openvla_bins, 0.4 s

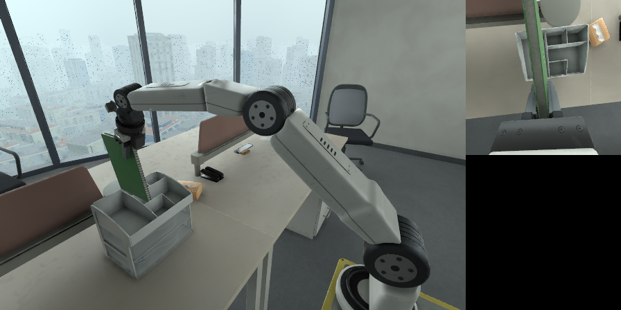R -297 -7 690, -30 69 66, 55 -44 71, 13. Camera 729, 0 -90 -43

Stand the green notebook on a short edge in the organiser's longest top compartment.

111 138 128 114 122 135 0
